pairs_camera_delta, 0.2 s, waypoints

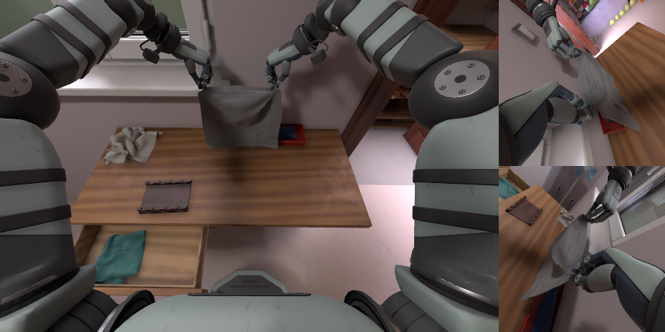R 76 -230 544, 0 58 81, -94 -28 20, 0, tips 13 39 103, 21 46 106, 4 47 106, -11 40 102. L -134 -232 542, -1 57 82, -94 27 -20, 0, tips 13 -34 106, 18 -45 106, 5 -46 107, -11 -38 102. Base. Head 0 55. Camera 1413, 0 -57 -82

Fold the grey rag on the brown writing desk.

R: position x=+21 y=-3 z=+22 rotation rx=+0.0 ry=+0.1 rz=+0.0 thumb thumb_x=+3 thumb_y=+22 thumb_z=-12 index index_x=-5 index_y=-17 index_z=-8 middle middle_x=+0 middle_y=-9 middle_z=-5 ring ring_x=+0 ring_y=+0 ring_z=+0 | L: position x=+22 y=-3 z=+23 rotation rx=+0.1 ry=+0.0 rz=+0.0 thumb thumb_x=+4 thumb_y=-32 thumb_z=-16 index index_x=-3 index_y=+20 index_z=-9 middle middle_x=-1 middle_y=+12 middle_z=-6 ring ring_x=+0 ring_y=+0 ring_z=+0 | base forward=+0 left=+0 turn_left=+0.0
